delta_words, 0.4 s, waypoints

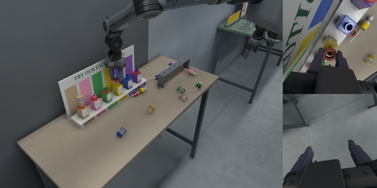R 696 678 1322, -2 98 20, 79 -11 61, 94. L -133 664 1014, 0 100 -1, 95 -1 -31, 35. Base. Camera 1611, 0 60 80, 100 0 0

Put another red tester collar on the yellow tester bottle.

R right 0 L down 2 near 1 tipaway 0 close 10 B500500500
